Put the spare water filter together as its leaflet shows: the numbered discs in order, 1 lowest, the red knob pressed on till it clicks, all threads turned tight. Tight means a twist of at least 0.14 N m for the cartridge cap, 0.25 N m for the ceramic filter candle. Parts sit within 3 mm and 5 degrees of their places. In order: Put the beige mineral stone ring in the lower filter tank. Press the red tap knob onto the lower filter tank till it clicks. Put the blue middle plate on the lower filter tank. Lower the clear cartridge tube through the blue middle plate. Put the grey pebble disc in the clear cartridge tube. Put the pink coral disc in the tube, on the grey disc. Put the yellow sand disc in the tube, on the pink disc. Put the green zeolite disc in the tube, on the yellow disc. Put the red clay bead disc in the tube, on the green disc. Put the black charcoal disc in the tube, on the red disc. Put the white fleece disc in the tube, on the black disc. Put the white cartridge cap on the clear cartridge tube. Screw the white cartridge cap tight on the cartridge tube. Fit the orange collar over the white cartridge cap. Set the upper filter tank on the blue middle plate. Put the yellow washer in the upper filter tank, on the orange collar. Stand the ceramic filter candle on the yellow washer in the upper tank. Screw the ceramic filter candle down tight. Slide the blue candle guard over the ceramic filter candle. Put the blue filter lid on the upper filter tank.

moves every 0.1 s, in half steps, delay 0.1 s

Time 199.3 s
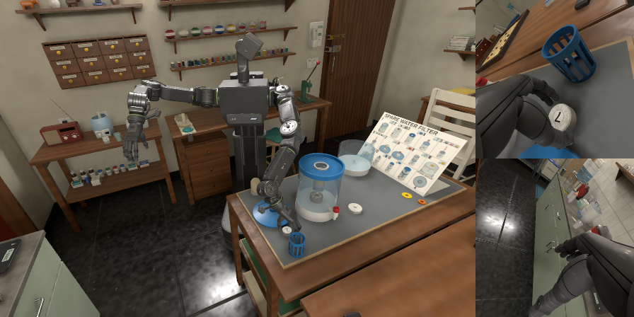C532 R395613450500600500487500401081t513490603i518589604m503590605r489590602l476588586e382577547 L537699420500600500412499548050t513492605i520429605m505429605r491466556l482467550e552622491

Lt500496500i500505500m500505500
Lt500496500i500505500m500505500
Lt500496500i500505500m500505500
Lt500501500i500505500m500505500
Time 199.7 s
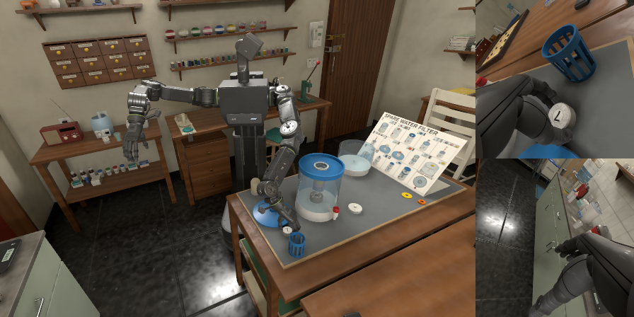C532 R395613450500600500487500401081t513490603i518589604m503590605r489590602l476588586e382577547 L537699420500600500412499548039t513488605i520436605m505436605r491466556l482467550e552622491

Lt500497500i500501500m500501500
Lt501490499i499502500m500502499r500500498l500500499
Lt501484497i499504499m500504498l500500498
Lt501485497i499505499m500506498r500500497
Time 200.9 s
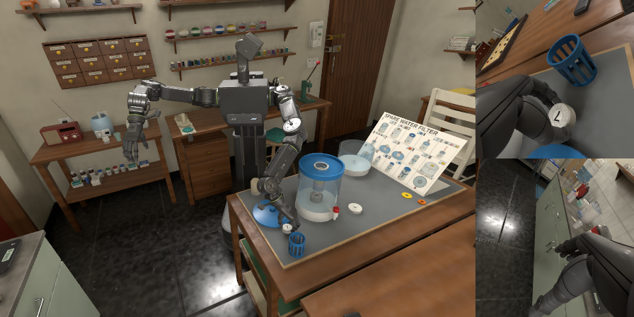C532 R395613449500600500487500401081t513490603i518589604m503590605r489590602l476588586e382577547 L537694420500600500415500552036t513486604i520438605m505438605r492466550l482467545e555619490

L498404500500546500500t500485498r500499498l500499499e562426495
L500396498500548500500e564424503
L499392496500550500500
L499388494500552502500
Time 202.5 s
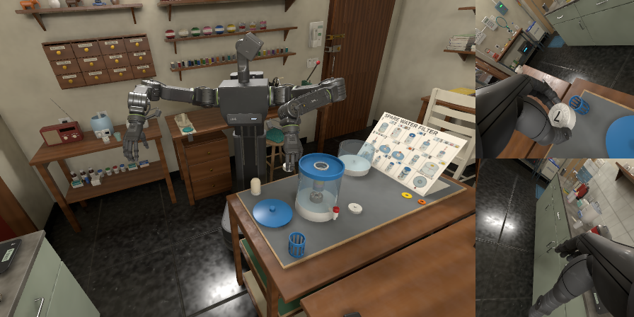C532 R395613450500600500487500401081t513490603i518589604m503590605r489590602l476588586e382577547 L538626436501600500505500600036t512486605i520438605m505438605r492465547l482465543e598580506

L501482524502510502500
hold
hold
hold
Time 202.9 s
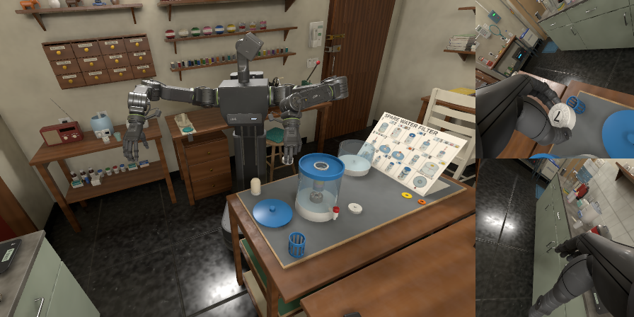C532 R395613449500600500487500401081t513490603i518589604m503590605r489590602l476588586e383577547 L538623440500600500511500599036t512486605i520438605m505438605r492465547l482465543e601579510

hold
L500498502 B499502499
L500498502 B494508496
B488516491
B482524487
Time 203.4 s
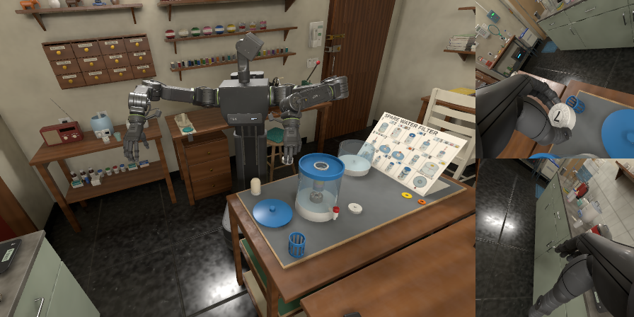C532 R395614451500600500486500401081t513490603i518589604m503590605r489590602l476588586e384577548 L538623441500600501512499599036t512486605i520438605m505438605r492465547l482465543e602579510

B476532483
B471539480
B468545477
B465549474
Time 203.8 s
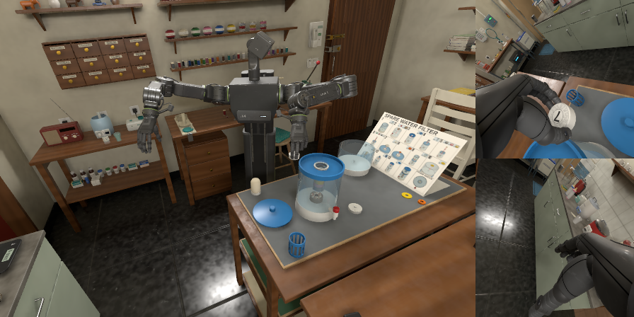C532 R405613467500600499481499402081t513490603i518589604m503590605r489590602l476588586e396577563 L547623448500600501517499599036t512486605i520438605m505438605r492465547l482465543e613579513

B463552472
B461554472
B461555472
B462554472
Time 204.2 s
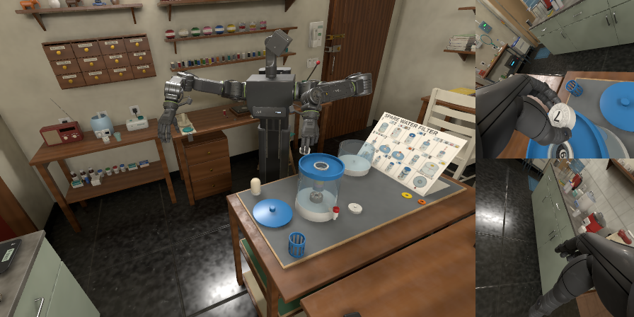C532 R420613488500600500473500404081t513490603i518589604m503590605r489590602l476588586e419577584 L560623458500600501525499597036t512486605i520438605m505438605r492465547l482465543e631579517

B464551473
B466547475
B469542477
B474536481
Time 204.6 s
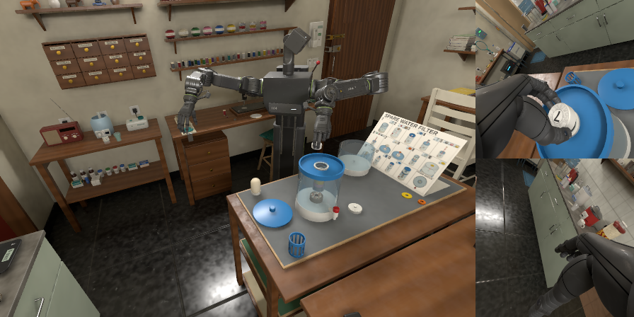C532 R437613507500600500465499406081t513490603i518589604m503590605r489590602l476588586e444577603 L574623466500600501533499594036t512486605i520438605m505438605r492465547l482465543e649579519

B479529485
B484521489
B490513493
hold
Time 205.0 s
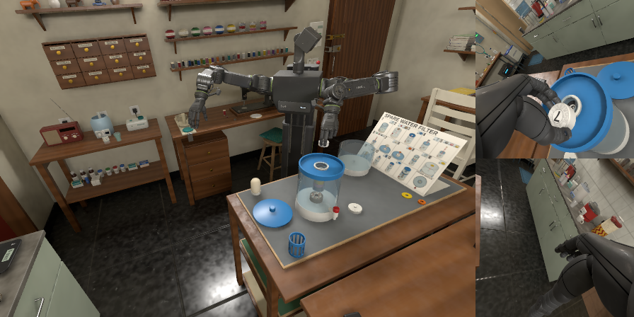C532 R446613517500600500461499408081t513490603i518589604m503590605r489590602l476588586e459577613 L581623470500600501537499593036t512486605i520438605m505438605r492465547l482465543e660579520

hold
L496498500 B500500500
L496496493500506500500
L498494483498516501500
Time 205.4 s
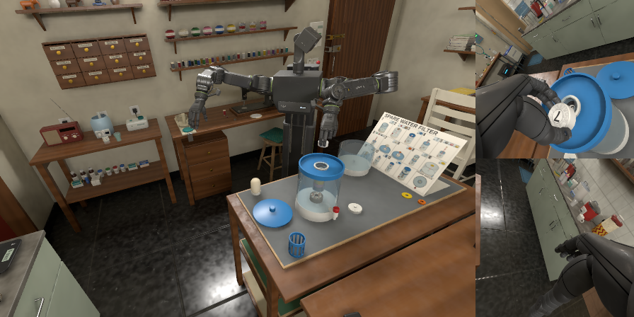C532 R445614517500600500461500408081t513490603i518589604m503590605r489590602l476588586e460577614 L580623470501600501537499593036t512486605i520438605m505438605r492465547l482465543e661579520

L491498466498528501500
L481504451500536500500
L478522444500542500500
L479536446498544501500
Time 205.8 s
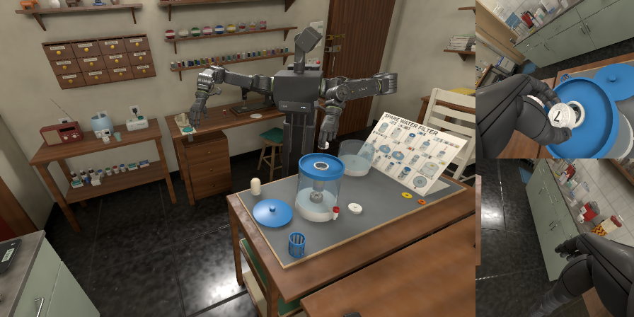C532 R446613518500600500461499408081t513490603i518589604m503590605r489590602l476588586e460577615 L579623464501600501551499586036t512486605i520438605m505438605r492465547l482465543e659580519

L484542456496538502500
L491536469496530502500i500507499m499508497r500499500
L495524482
hold
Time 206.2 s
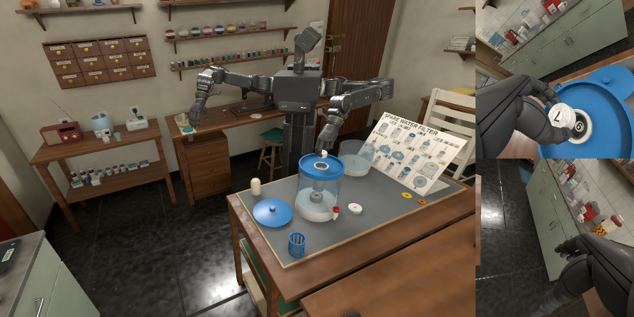C532 R446613518500600500461500408081t513490603i518589604m503590605r489590602l476588586e460577615 L576629457500600500567500574036t512486605i520438605m505438605r492464547l482465543e655585516

L499504498
hold
hold
hold
L506514503501500502500
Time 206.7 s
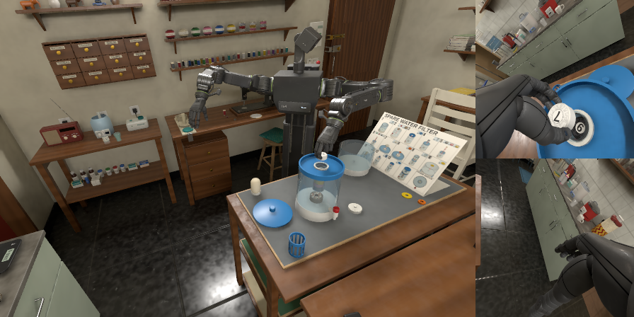C532 R446613518500600500461500408081t513490603i518589604m503590605r489590602l476588586e460577615 L576630456500600500569500573035t512486605i521439605m504438605r492464547l482465543e654586515

L509528504504500503500
L509536504
L506534503e498512496
L504532503e496508497
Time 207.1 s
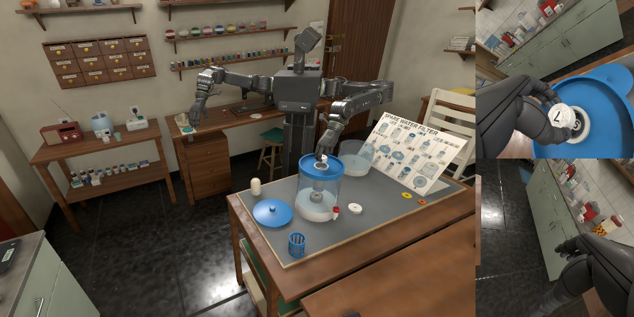C532 R446613518500600500461500408081t513490603i518589604m503590605r489590602l476588586e460577615 L576635456499600501569500573035t512486605i521439605m504438605r492464547l482465543e655588515

L501526502
L501518502
hold
hold
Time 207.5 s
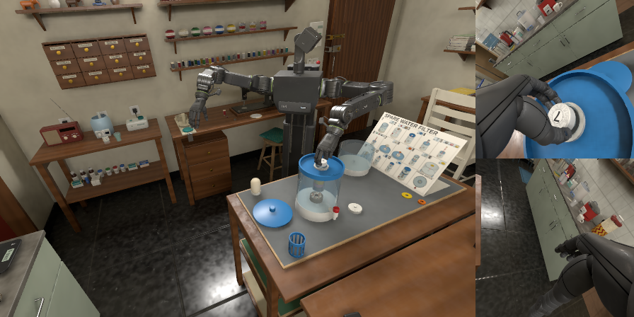C532 R446613518500600500461500408081t513490603i518589604m503590605r489590602l476588586e460577615 L576639456499600501569500573035t512486605i521439605m504438605r492464547l482465543e655589515

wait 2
E499500
E486501
E460503
E428506
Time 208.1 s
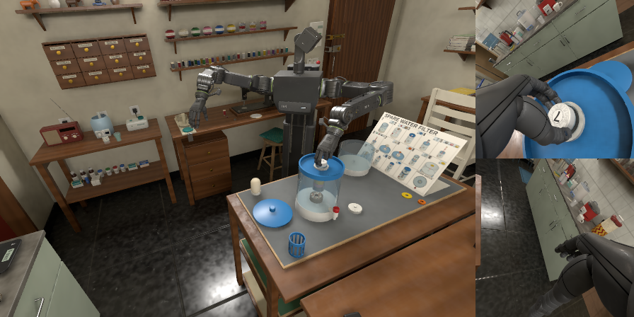C532 R446613518500600500461500408081t513490603i518589604m503590605r489590602l476588586e460577615 L576639456499600501569500573035t512486605i521439605m504438605r492464547l482465543e655589515

E397509
E372511
E355513
E349513
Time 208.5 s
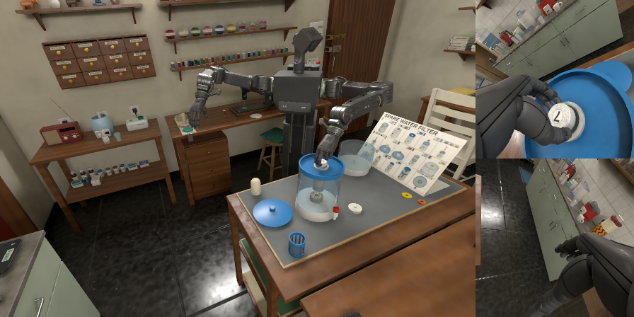C532 R446613518500600500461500408081t513490603i518589604m503590605r489590602l476588586e460577615 L577639456499600501569500573035t512486605i521439605m504438605r492464547l482465543e655589515

E353513
E369512
E393510
E425506
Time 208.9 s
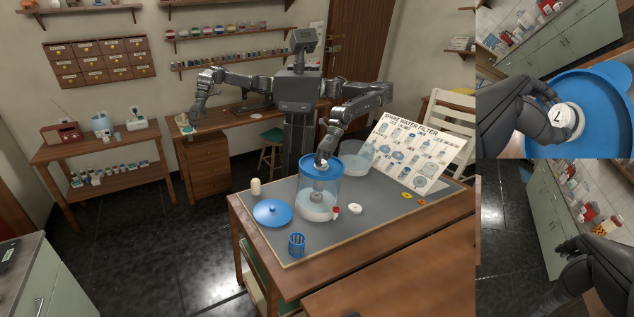C532 R446613518500600500461500408081t513490603i518589604m503590605r489590602l476588586e460577615 L576639456499600501569500573035t512486605i521439605m504438605r492464547l482465543e655589515

Lm501507499
hold
hold
hold
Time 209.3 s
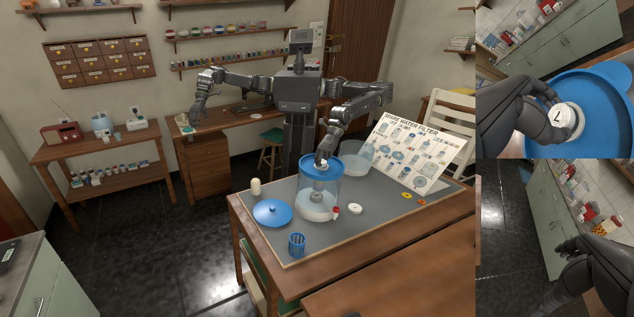C532 R446613518500600500461500408081t513490603i518589604m503590605r489590602l476588586e460577615 L576639456499600501569500573035t512486604i521438605m505438605r492464547l482465543e655589515

hold
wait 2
Lt501491499i499504500m500505499
L500496502t500498500i500501500m500501500
Lt500501500i500499500m500499500
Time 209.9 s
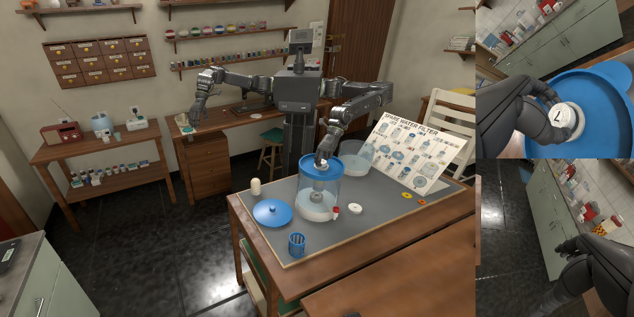C532 R446613518500600500461500408081t513490603i518589604m503590605r489590602l476588586e460577615 L576639456499600501569500573036t513486605i521438606m505438606r492464547l482465543e655589515

L500492502t500501500i500499500m500498500
L503478504t500502500i500498500m500498500
L507462503t500502500i500497500m500497500
L526458497500498500500t500507500i500492500m500492500r500500501l500501502
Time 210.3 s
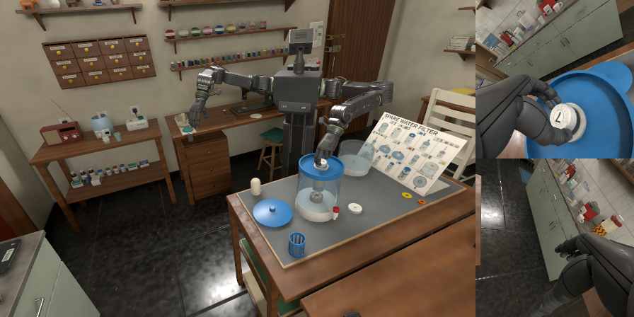C532 R446613518500600500461500408081t513490603i518589604m503590605r489590602l476588586e460577615 L576637456499600501569500573040t512489605i521436606m505435606r492464547l482465543e655589515

L551464489500494500500t500511500i499488500m500488500r500503503l500502503
L588474480500490500500t500515500i499484500m500485500r500502505l501502505
L615484472500488500500t500511500m500488500r500501503l500500503e559502527
L632500469500486500500m500493499r500500502l500500503
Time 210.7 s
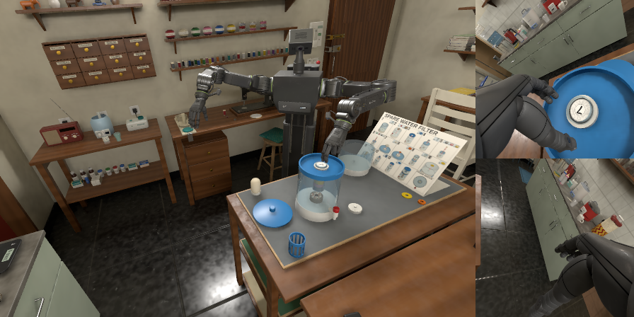C532 R446613518500600500461500408081t513490603i518589604m503590605r489590602l476588586e460577615 L585632454499600501566500575068t512502605i520421606m506421606r492466551l482467547e659588517

L638516465498486498500r500500502
L630544465500486498500
L618570468500486498500t500499500i500499500r500500502l501500501
L595598474500488498500r500500502
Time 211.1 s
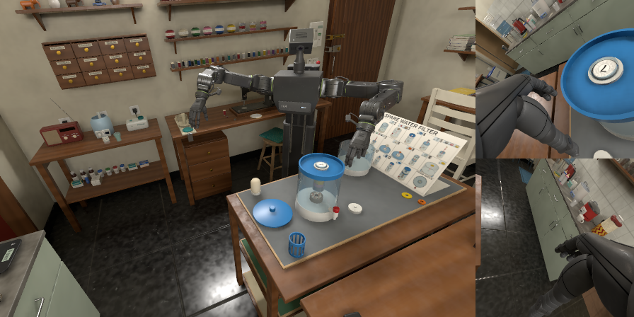C532 R446613518500600500461500408081t513490603i518589604m503590605r489590602l476588586e460577615 L606635448499600501560500580076t512505605i520418606m506417605r492466553l482467549e670591522

L572620485500488498500e518538509
L548634496500488498500l500500501e509536504
L532640506498488500500r500500501
L521644514498490500500
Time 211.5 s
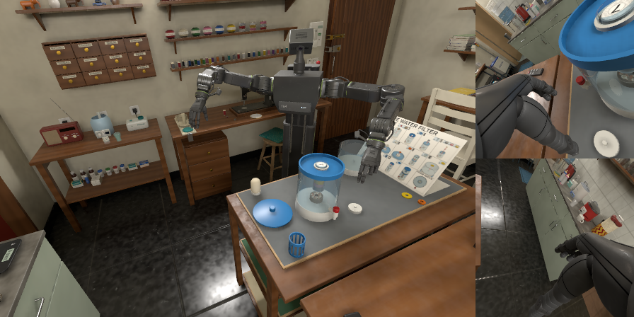C532 R446613518500600500461500408081t513490603i518589604m503590605r489590602l476588586e460577615 L617654445500600501555499584075t512504605i520417606m506417605r492466555l482467550e674597524

L515644521498490500500
L514642528500492500500
L512634530500492500500e486542493
L510612527e484534493
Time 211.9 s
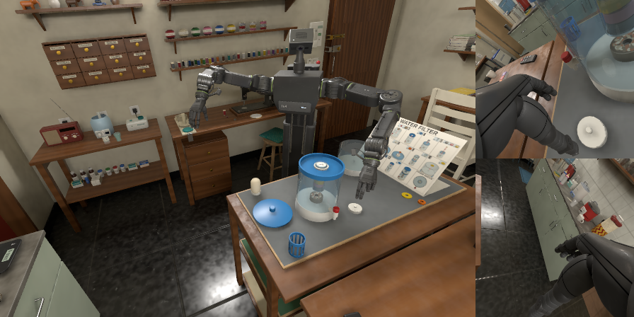C532 R446613518500600500461500408081t513490603i518589604m503590605r489590602l476588586e460577615 L620677448500600501550500586075t512504605i520417606m506417605r492466555l482467550e674604524

L508584521
L507552513
L504526507
hold
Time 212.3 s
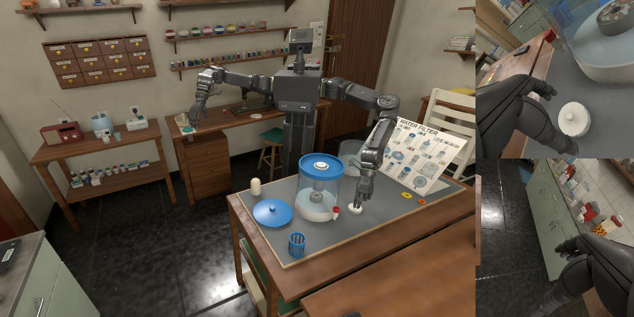C532 R446613518500600500461500408081t513490603i518589604m503590605r489590602l476588586e460577615 L621691451500600501549500587075t512504605i520417606m506417605r492466555l482467550e672609523

hold
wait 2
L500498502500498500500
L496504499t500497500i500504500m500504500
L491514496498498498500i500501500m500503500
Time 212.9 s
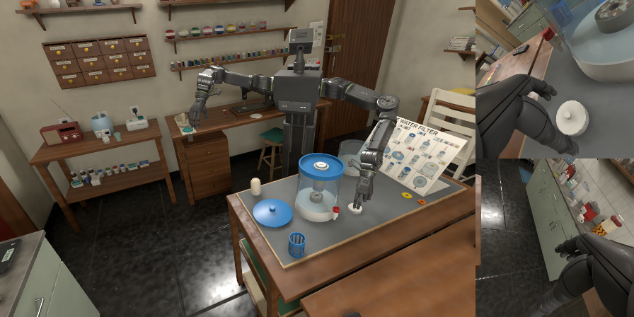C532 R446613518500600500461500408081t513490603i518589604m503590605r489590602l476588586e460577615 L621692451500600501549500587075t512504605i520417606m506417605r492466555l482467550e672609523

L486526493498500498500t500499500
L491536496t500499500i499500500m500501500
L494540499t500494501i500504500m500504500r500500499l500500499
L498534500t500501500i500501500m500501500r499500500l500501500
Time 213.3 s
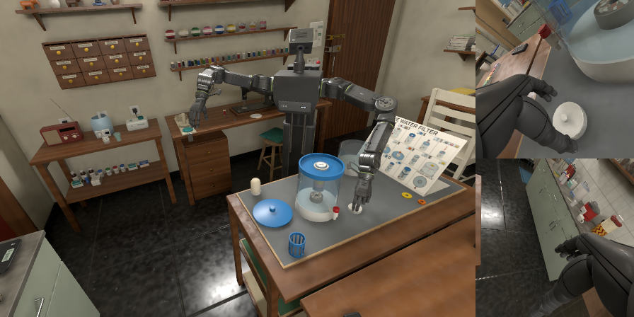C532 R446613518500600500461500408081t513490603i518589604m503590605r489590602l476588586e460577615 L620695450500600500548500588071t512502605i520418606m506420605r492466555l482467550e669611521

L500524502t500496500i500501500m500503500
L500512502t500502499m500499500r500500501
L500506502t500499500i500501500m500501500r501500500
Lt500503499m500498500
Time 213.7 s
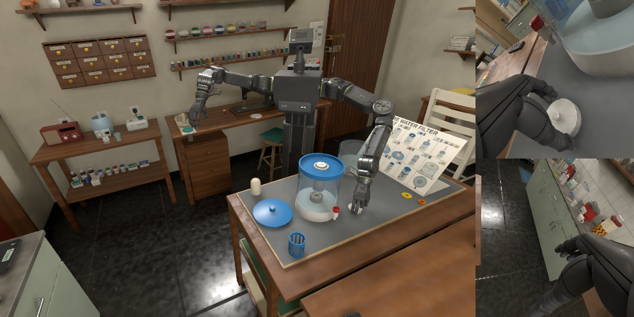C532 R446613518500600500461500408081t513490603i518589604m503590605r489590602l476588586e460577615 L619700450500600500548500588065t513499605i520420606m505422605r491466555l482468550e667614521

hold
Li500499500
Lr499500500
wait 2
L499498504
hold
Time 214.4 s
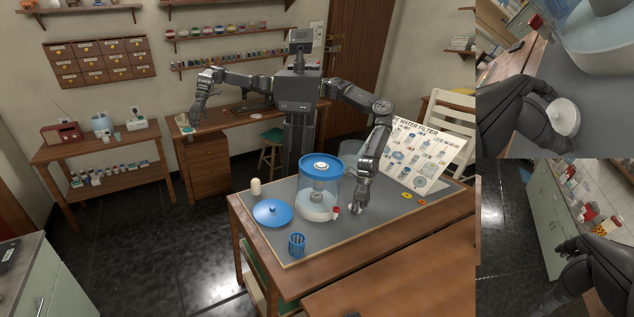C532 R446613518500600500461500408081t513490603i518589604m503590605r489590602l476588586e460577615 L619700450500600500548500588069t512501604i520420606m506420605r491466555l482468550e667614521

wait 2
Lt500495500i500501499m500503500
L500500502t500493500i500503499m500505500
Li500504500m500505500
Lt500494500i500506500m500505500
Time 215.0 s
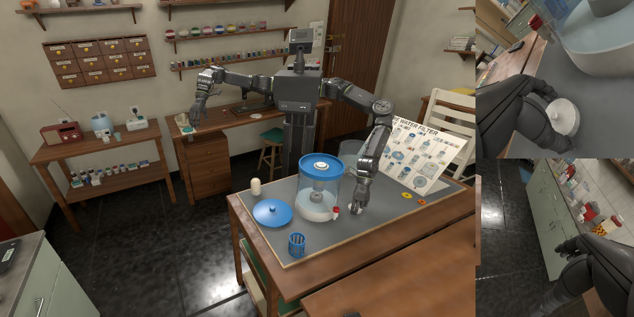C532 R446613518500600500461500408081t513490603i518589604m503590605r489590602l476588586e460577615 L619700450500600500548500588063t513498604i520422605m505423605r491467555l482468550e667614521

Lt500494500i500506500m500505500
Lt500494500i500505500m500505500
Lt500499500i500501500m500501500
Lt500492500i500503500m500503499
Lt501484499i500507500m500506499r500500498l501500498
Lt501479498i499509500m500509499
Lr500500497
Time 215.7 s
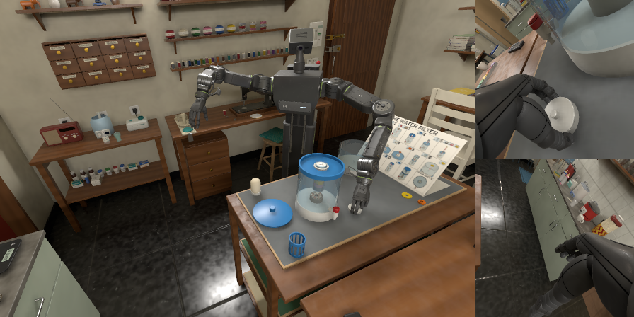C532 R446613518500600500461500408081t513490603i518589604m503590605r489590602l476588586e460577615 L619700450500600500548500588053t513493604i520427605m505427605r491466554l482468549e667614521

Lt501480498i499511500m500511499l501500498
Lr500500498
L500496502r500500498l501500498
L500482502
L502462500500498500500i499510499m500510498r500500498l500500498
L505432495500494500500
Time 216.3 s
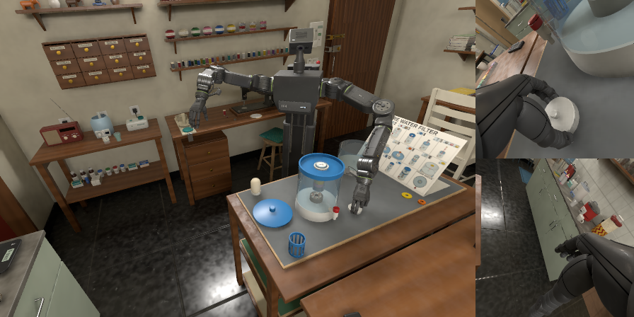C532 R446613518500600500461500408081t513490603i518589604m503590605r489590602l476588586e460577615 L619700450500600500548500588052t512492604i520428606m505428605r492467551l483468546e667614521

L510408488500488500500r500500498l500500498
L510386480500484500500e519454504
L509374474500480500500e515446505
L505366473500480500500
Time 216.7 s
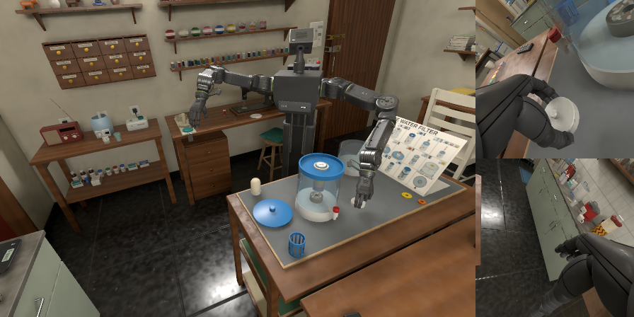C532 R446613518500600500461500408081t513490603i518589604m503590605r489590602l476588586e460577615 L620687448500600500544500590052t512493605i520428605m505428605r492467549l482468544e671609522

L499362474500480500500
L491362477500480500500
L483362479500478500500
L472364483500478500500
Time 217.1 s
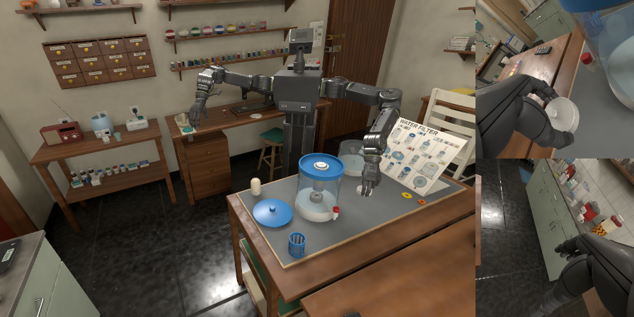C532 R446613518500600500461500408081t513490603i518589604m503590605r489590602l476588586e460576615 L620666443500600500533500594052t512493605i520428605m505428605r492467549l482468544e672601523

L461366488500478500500e470450486
L442374496500478500500e457446480
L427382505500478500500
L408400519500478500500
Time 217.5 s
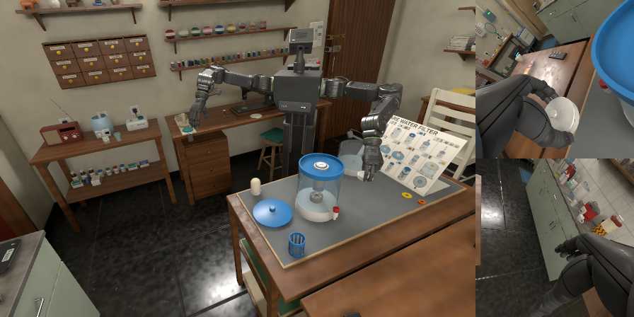C532 R446613518500600500461500408081t513490603i518589604m503590605r489590602l476588586e460577615 L615645440500600500522500598052t512493605i520428605m505428605r492467549l482468544e669593521

L394418530500478500500
L384444542500478500500
L380466551500478500500e419468474
L382486561500478500500e418468478
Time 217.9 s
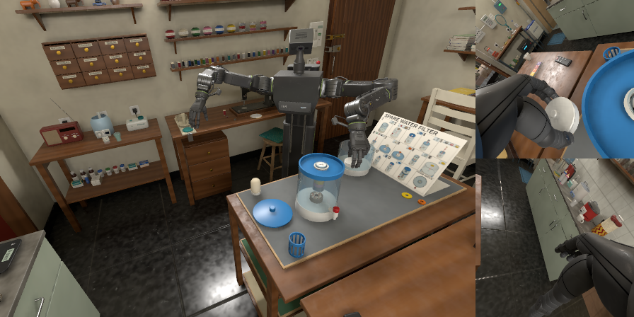C532 R446613518500600500461500408081t513490603i518589604m503590605r489590602l476588586e461577615 L599631444500600500509500600052t512493605i520428605m505428605r492467549l482468544e659586517

L389500564500480500500e417460484
L410508557500484500500e425458491
L434512544500488500500e438462496
L463508528500492500500
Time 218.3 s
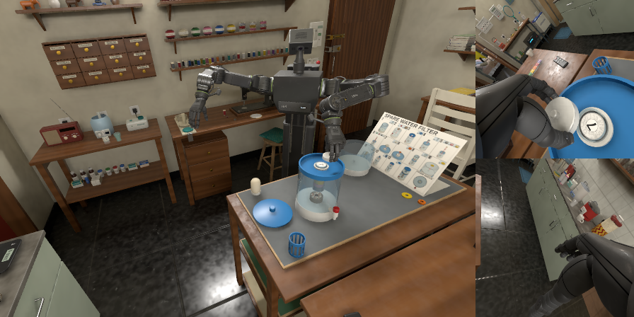C532 R446613518500600500461500408081t513490603i518589604m503590605r489590602l476588586e460577615 L581630453500600500498500600052t512493605i520428605m505428605r492467549l482468544e647580515

L483504516
hold
hold
hold
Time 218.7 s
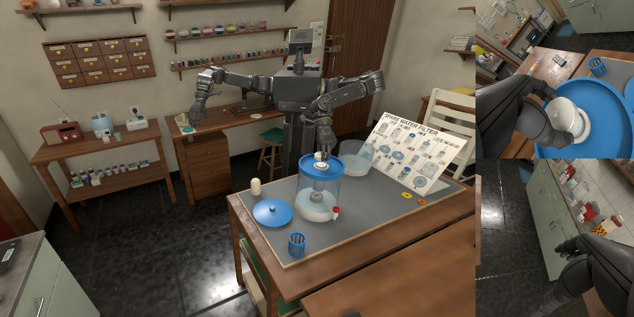C532 R446613518500600500461500408081t513490603i518589604m503590605r489590602l476588586e460577615 L576631456500600500494500600052t512493605i520428605m505428605r492467549l482468544e643577515

L502498502
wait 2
L504498501t502479497m500509499r500499499l500499500
hold
L504500501
hold
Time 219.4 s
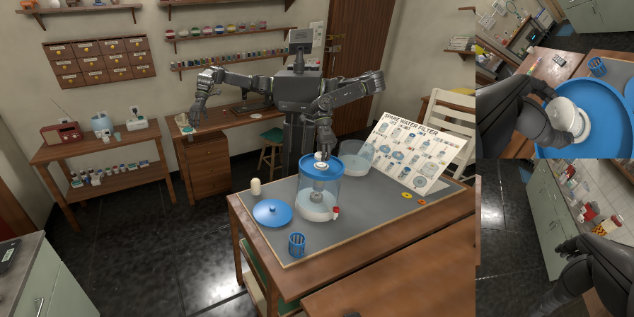C532 R446613518500600500461500408081t513490603i518589604m503590605r489590602l476588586e460577615 L576631456500600500495500600052t513492604i520428605m505428605r492466548l482467544e643577515

hold
L503512505492500500500r500499499l500499499
L506524507483500497500
L506532509481500498500
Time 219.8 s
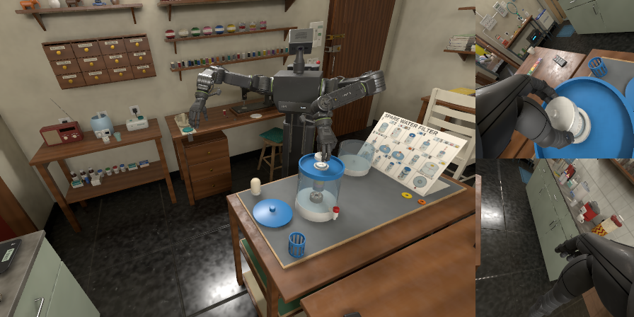C532 R446613518500600500461500408081t513490603i518589604m503590605r489590602l476588586e460577615 L576632457501600498495502600052t513492604i520428605m505427605r492466548l482466543e643577515

L506534507483500497500
L503528505r499499500l500499500
L503520504494500499500
L502512502
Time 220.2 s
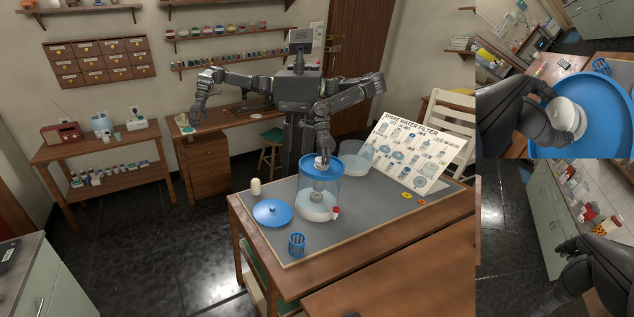C532 R446613518500600500461500408081t513490603i518589604m503590605r489590602l476588586e460577615 L577638457502599490494510599052t513492604i520428605m505427605r491465547l482465543e644579514

L502506500
L502504498504500501500
L502504498511500502500
L502506498516500501500
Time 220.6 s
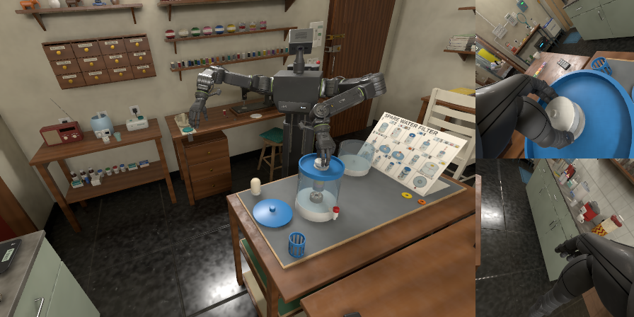C532 R446613518500600500461500408081t513490603i518589604m503590605r489590602l476588586e460577615 L577639457502599490495510599052t513492604i520428605m505427605r491464547l481465543e644580514

L504506497516500501500
L504504497513500501500
hold
L502500502
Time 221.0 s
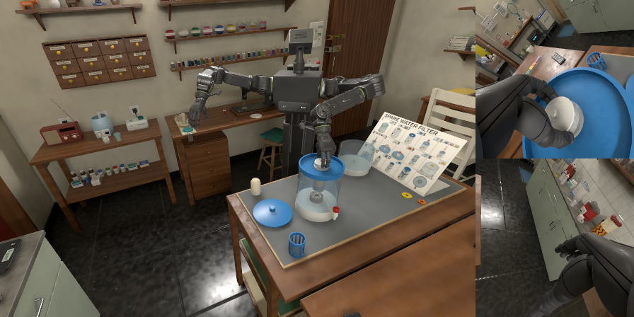C532 R446613518500600500461500408081t513490603i518589604m503590605r489590602l476588586e460577615 L577640456501600498495502600052t513492604i520428605m505427605r491464547l481465543e643581514

L502500502
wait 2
L502502502500506500500t501471494i499515499m500514497e498496500
L502504502500512500500t502465491i498518498m500517496
L502506502500526500500t502464490i498520497m500519496
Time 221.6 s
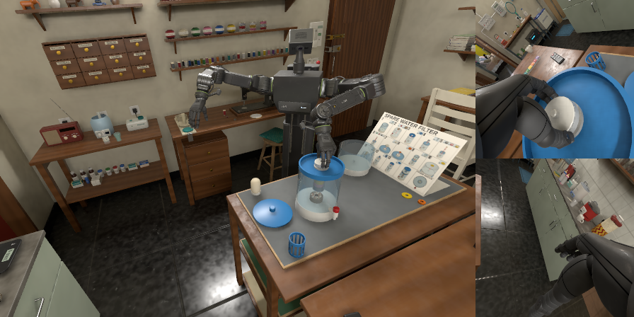C532 R446613518500600500461500408081t513490603i518589604m503590605r489590602l476588586e460577615 L577640456501600499496501600051t513492604i520428605m505428605r491464547l481465543e643581514

L502508502500542500500t502464490
L502508502500568500500
L504508501500594500500
L504508501500612500500e555530509
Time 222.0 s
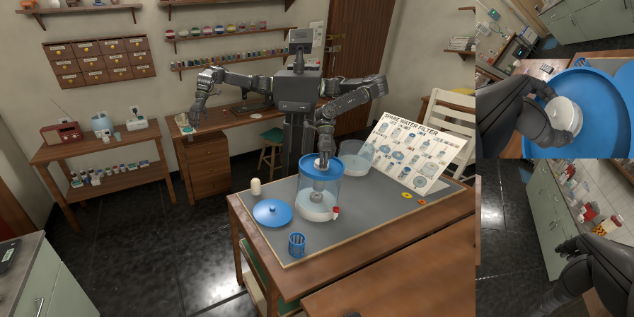C532 R446613518500600499461499408081t513490603i518589604m503590605r489590602l476588586e460577615 L577640457501600499521501598051t512491604i520428605m506428605r491464547l481465543e647581514

L506508501498622500500e544538505
L506508499498626502500e526550499
L506508499498626502500e504560491
L505508497498626502500e478564484
